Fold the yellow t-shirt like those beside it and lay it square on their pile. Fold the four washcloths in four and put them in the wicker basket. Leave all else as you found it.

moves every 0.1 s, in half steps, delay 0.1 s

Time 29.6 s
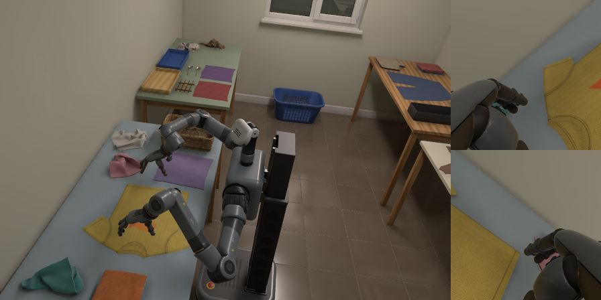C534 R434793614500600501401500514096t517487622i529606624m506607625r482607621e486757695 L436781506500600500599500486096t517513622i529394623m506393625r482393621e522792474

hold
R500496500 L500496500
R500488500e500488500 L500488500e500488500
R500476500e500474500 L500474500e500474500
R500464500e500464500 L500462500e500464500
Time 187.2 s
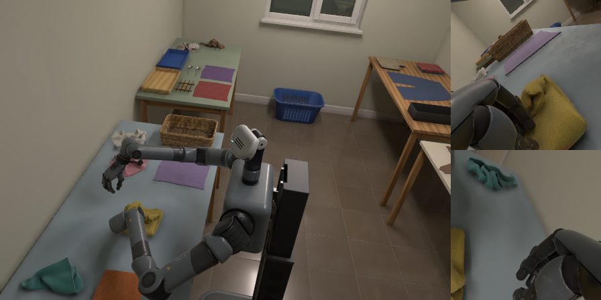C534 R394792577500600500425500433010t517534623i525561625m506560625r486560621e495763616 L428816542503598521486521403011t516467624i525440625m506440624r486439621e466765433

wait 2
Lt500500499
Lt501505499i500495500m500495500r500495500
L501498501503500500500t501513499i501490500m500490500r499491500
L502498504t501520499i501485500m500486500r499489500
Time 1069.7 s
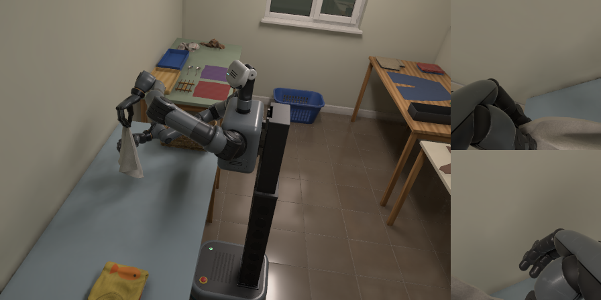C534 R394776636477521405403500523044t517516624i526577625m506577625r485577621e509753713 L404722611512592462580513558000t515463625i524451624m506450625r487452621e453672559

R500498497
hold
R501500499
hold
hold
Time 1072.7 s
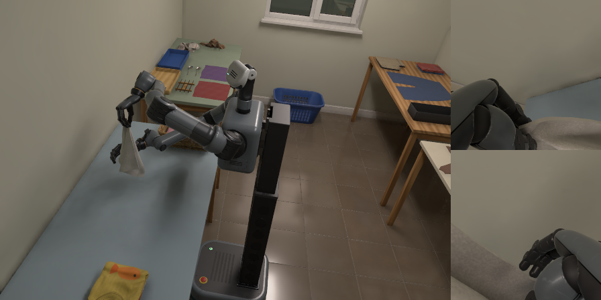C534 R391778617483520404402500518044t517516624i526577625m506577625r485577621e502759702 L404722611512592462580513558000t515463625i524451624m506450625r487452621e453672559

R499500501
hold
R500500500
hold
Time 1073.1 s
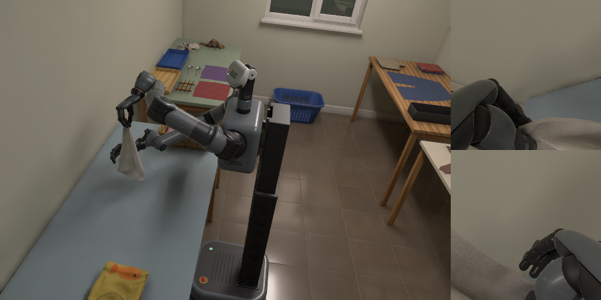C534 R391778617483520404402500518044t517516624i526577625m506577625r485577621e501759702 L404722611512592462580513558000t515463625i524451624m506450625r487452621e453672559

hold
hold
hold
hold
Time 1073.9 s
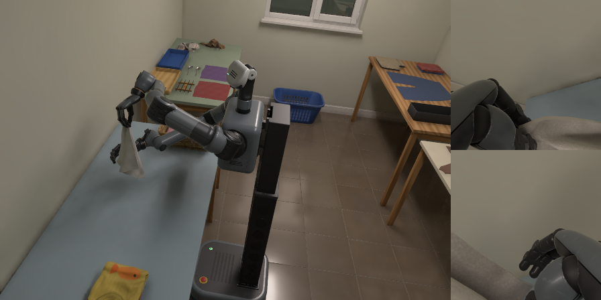C534 R391778617483520404402500518044t517516624i526577625m506577625r485577621e501759702 L404722611512592462580513558000t515463625i524451624m506450625r487452621e453672559

hold
hold
hold
hold
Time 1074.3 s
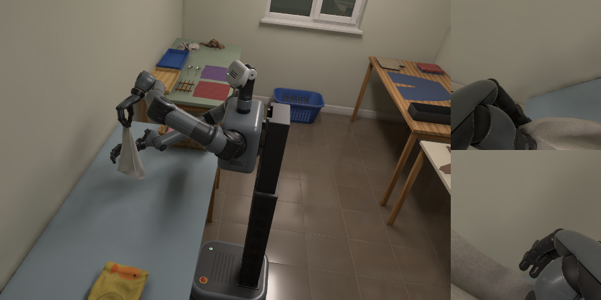C534 R391778617483520404402500518044t517516624i526577625m506577625r485577621e501759702 L404722611512592462580513558000t515463625i524451624m506450625r487452621e453672559

hold
hold
hold
hold
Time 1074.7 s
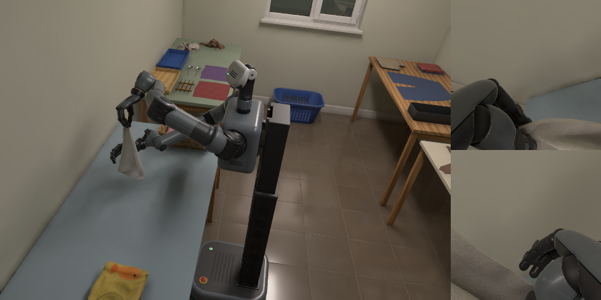C534 R391778617483520404402500518044t517516624i526577625m506577625r485577621e501759702 L404722611512592462580513558000t515463625i524451624m506450625r487452621e453672559

hold
hold
hold
hold
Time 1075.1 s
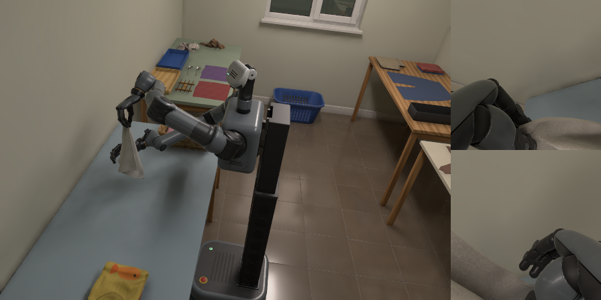C534 R391778617483520404402500518044t517516624i526577625m506577625r485577621e501759702 L404722611512592462580513558000t515463625i524451624m506450625r487452621e453672559

hold
hold
hold
hold
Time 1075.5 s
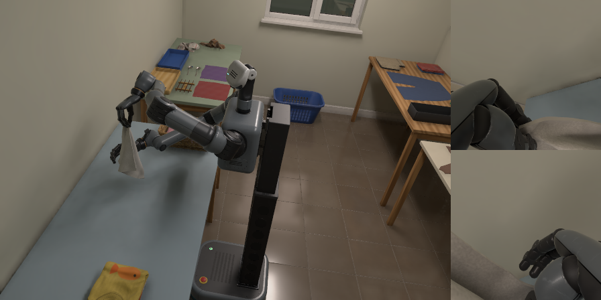C534 R391778617483520404402500518044t517516624i526577625m506577625r485577621e501759702 L404722611512592462580513558000t515463625i524451624m506450625r487452621e453672559

hold
hold
hold
hold
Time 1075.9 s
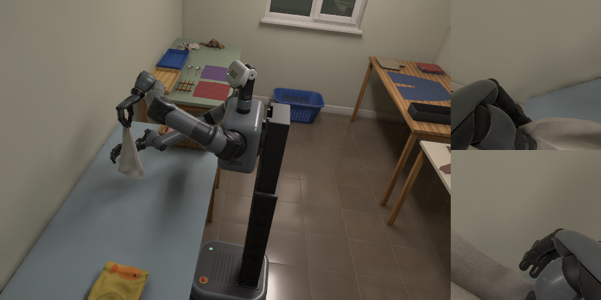C534 R391778617483520404402500518044t517516624i526577625m506577625r485577621e501759702 L404722611512592462580513558000t515463625i524451624m506450625r487452621e453672559

hold
hold
hold
hold
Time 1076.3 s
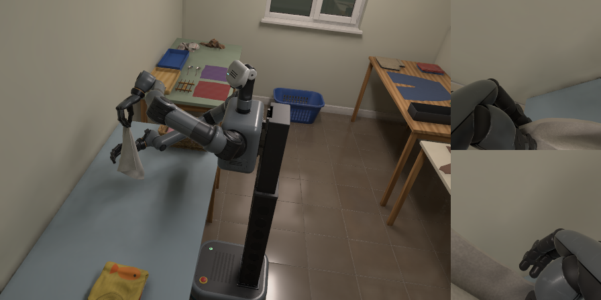C534 R391778617483520404402500518044t517516624i526577625m506577625r485577621e501759702 L404722611512592462580513558000t515463625i524451624m506450625r487452621e453672559

hold
hold
hold
hold
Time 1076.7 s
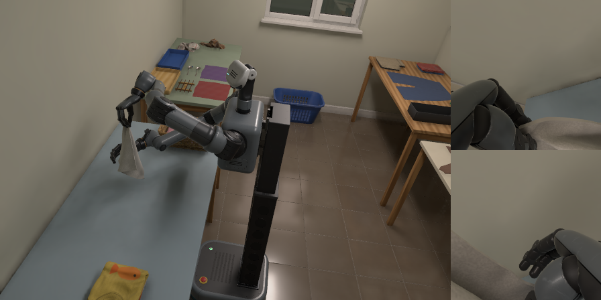C534 R391778617483520404402500518044t517516624i526577625m506577625r485577621e501759702 L404722611512592462580513558000t515463625i524451624m506450625r487452621e453672559

hold
Rt500503500i500497500m500498500r500498500
Rt500506500i500495500m500495500r500495500
Ri500495500m500495500r500495500
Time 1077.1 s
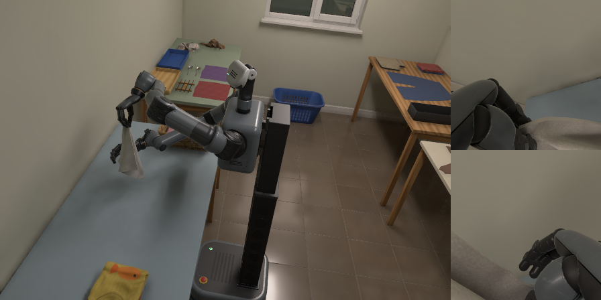C534 R391778617483520404402500518039t517519624i526574625m506575625r485575621e501759702 L404722611512592462580513558000t515463625i524451624m506450625r487452621e453672559

Rt500505500i499495500m500495500r500495500
Rt500505500i499495500m500495500r500495500
Rt500505500i499495500m500495500r500495500
Rt500505500i499494500m500495500r500495500
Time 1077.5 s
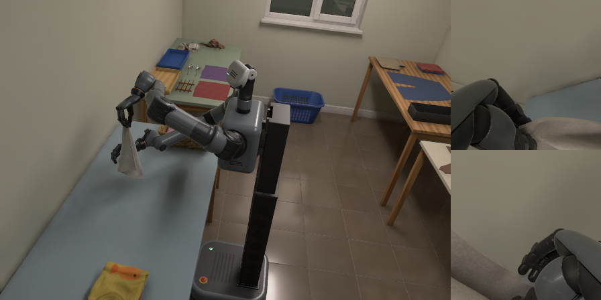C534 R391778617483520404402500518026t517525624i525567625m506568625r486568621e501759702 L404722611512592462580513558000t515463625i524451624m506450625r487452621e453672559

Rt500505500i499494500m500495500r500495500
Rt500505500i499494500m500495500r500495500
Rt500506500i499494500m500495500r500495500
Rt500506500i499494500m500495500r500495500
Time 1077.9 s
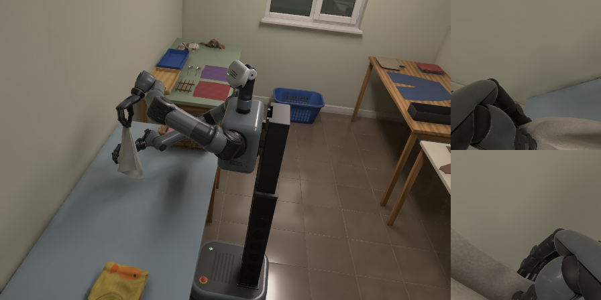C534 R391778617483520404402500518013t517531624i525560625m506562625r486562621e501759702 L404722611512592462580513558000t515463625i524451624m506450625r487452621e453672559

Rt500506500i499494500m500495500r500495500
Rt500506500i499493500m500495500r500494500
Rt500506500i499493500m500495500r500494500
Rt500507499i499492498m500495500r501494500
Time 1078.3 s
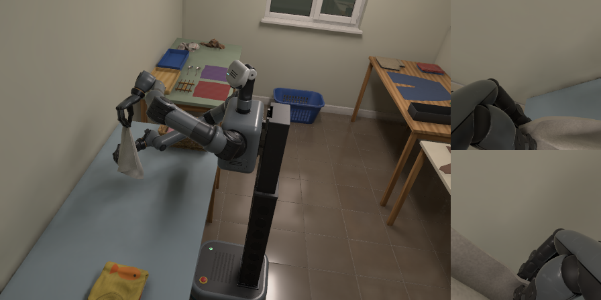C534 R391778617483520404402500518002t517536625i524554626m506556625r487555621e501759702 L404722611512592462580513558000t515463625i524451624m506450625r487452621e453672559

Rt500508499m500495500r501494500
Rt500505499i500496499m500494500r501494500
Rm500494500
Rt502517495i499490497m500497498
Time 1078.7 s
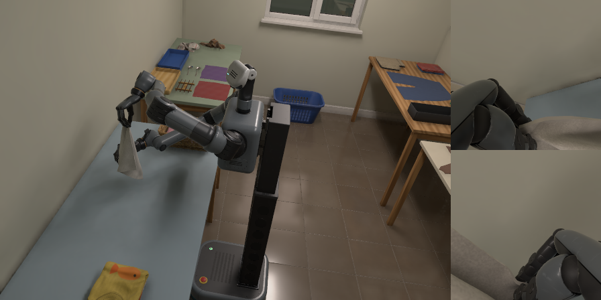C534 R391778617483520404402500518000t516536625i524553626m506550626r487548622e501759702 L404722611512592462580513558000t515463625i524451624m506450625r487452621e453672559

Rt503528490i499484494m500495496
Rt505538483i498478490m500492494
Rt505536483
R500500497
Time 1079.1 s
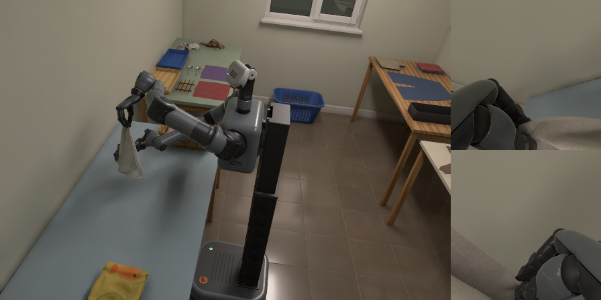C534 R391778617483520404402500518000t516539625i524553626m506551625r487547621e501759702 L404722611512592462580513558000t515463625i524451624m506450625r487452621e453672559

R498500496
R498500496
R498500496
R498500496
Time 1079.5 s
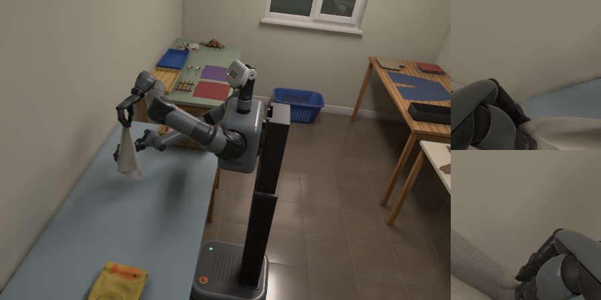C534 R390778617483520404402500518000t516539625i524553626m506551625r487547621e501759702 L404722611512592462580513558000t515463625i524451624m506450625r487452621e453672559

R498500496
R498502496
hold
hold
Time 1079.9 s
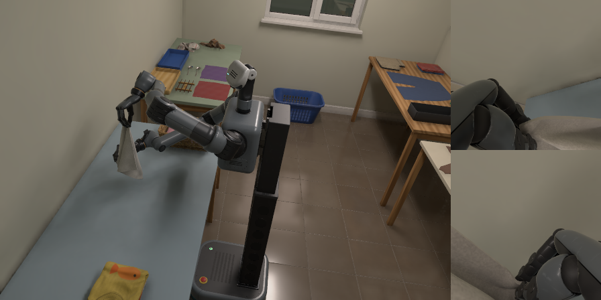C534 R390778616483520404402500518000t516539625i524553626m506551625r487547621e501760701 L404722611512592462580513558000t515463625i524451624m506450625r487452621e453672559

hold
hold
hold
hold
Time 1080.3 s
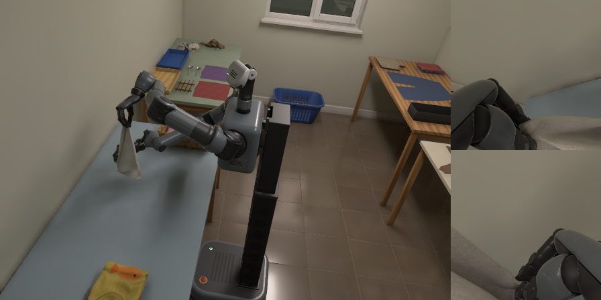C534 R390778616483520404402500518000t516539625i524553626m506551625r487547621e501760701 L404722611512592462580513558000t515463625i524451624m506450625r487452621e453672559

hold
hold
hold
hold
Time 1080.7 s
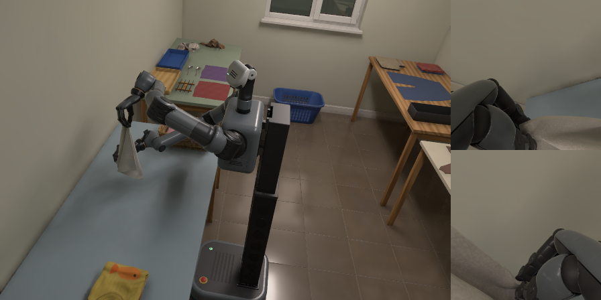C534 R390778616483520404402500518000t516539625i524553626m506551625r487547621e501760701 L404722611512592462580513558000t515463625i524451624m506450625r487452621e453672559

R506494500504500498500 L501500490501502499500e504490487
R510488501510498498500 L504500479504506498500e508482471
R513484501514498497500e499484518 L506500470506508500500e512474461
R514482500515498495500 L508500466507510498500e516470457
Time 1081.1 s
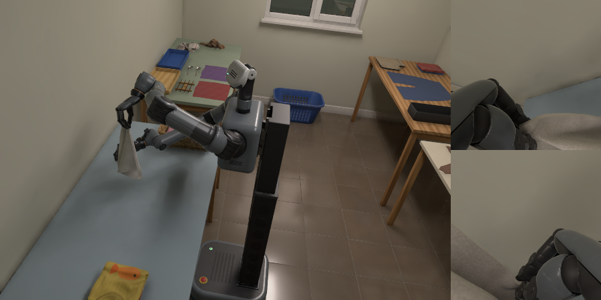C534 R392777616484527405401501517000t516539625i524553626m506551625r487547621e501758703 L404723607511593464583512555000t515463625i524451624m506450625r487452621e454669554

R517480500517498494500 L507500463508510497500e516476449
R517478500518498495500 L507502460508510497500
R518476498521498495500 L507504455508512497500
R520476499522498494500 L509504453511514497500
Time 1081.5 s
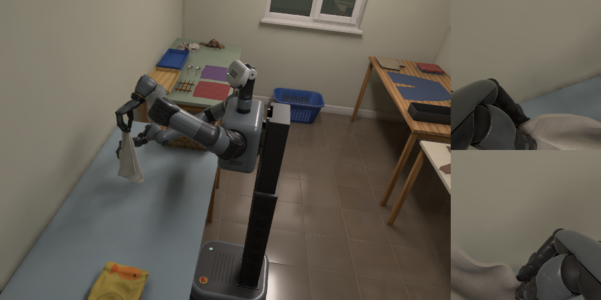C534 R395773616486540409401502516000t515539625i524553626m506551625r487547621e501754707 L406723599510595469587507549000t515463625i524451624m506450625r487452621e457665542

R523474497524496492500 L507502452513514495500
R523472497524496492500 L509504450511514494500
R522472494525496494500 L509506450511514497500
R524474492527496492500 L509510450511516497500
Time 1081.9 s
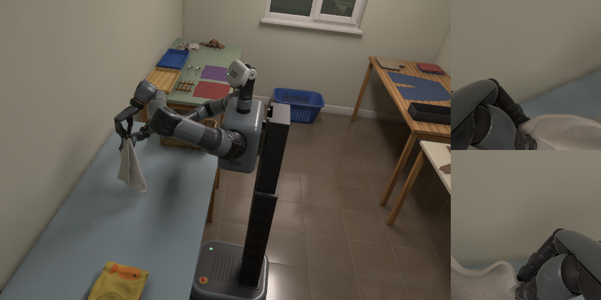C534 R400768616490556418401504515000t515539625i524553626m506551625r487547621e498747712 L408724589510597476592500539000t515463625i524451624m506450625r487452621e462667526

R524470492527496492500 L510512449513516495500
R525470491527496492500 L510514449513516495500e542512430
R527470489528496491500 L510516449513516495500e546514434
R527470489529496492500 L510518452513516495500e546518436
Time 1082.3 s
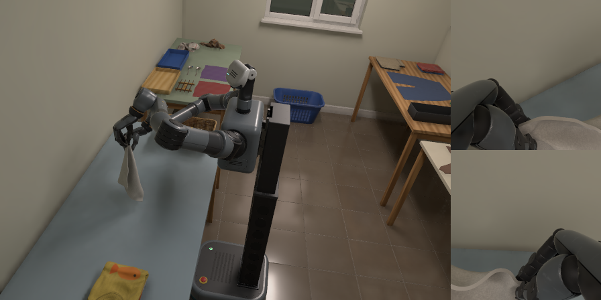C534 R406762615496572431401507513000t515540625i524553626m506551625r487547621e493738713 L410728578510598484596495527000t515463625i524451624m506450625r487452621e470670511

R525470488529496492500 L509522453513516495500
R525474485528496491500 L507522455514518497500
R525474482527496492500e461456483 L509524456514516497500
R525474482527496492500 L509524459513516495500
